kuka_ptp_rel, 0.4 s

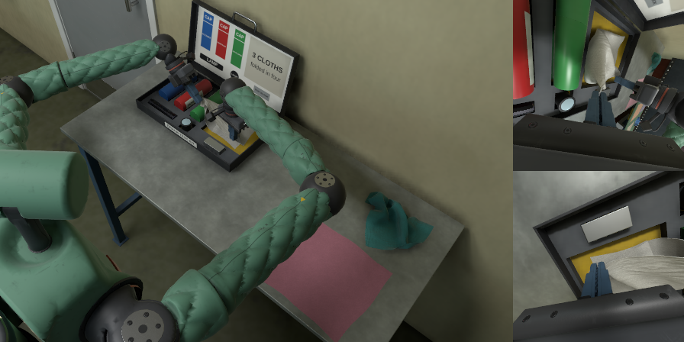R joints 86 8 -96 81 87 -83 -100, 804 179 59, -1 0 -100, 14 99 0, 2. L joints 61 60 -60 93 116 -74 24, 807 349 124, 0 -70 -71, 0 -71 70, 2. Torso joints 668. Base. Camera -34 -569 1317, 49 37 -79, 64 -77 3

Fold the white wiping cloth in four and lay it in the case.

R: PTP_REL {A1 0.41, A2 0.31, A3 0.38, A4 0.43, A5 0.29, A6 -0.49, A7 0.06}
R: GRIP(3.5)
L: PTP_REL {A1 0.71, A2 -0.28, A3 0.03, A4 -0.08, A5 -0.50, A6 -1.43, A7 -1.38}
L: GRIP(3.9)
